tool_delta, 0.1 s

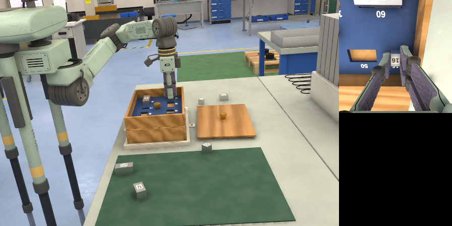R -29 411 1202, 0 100 0, 2 0 100, 15. Base. Camera 1357, -3 38 93, 100 8 0

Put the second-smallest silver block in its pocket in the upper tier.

R500500500500500500510 B500500500
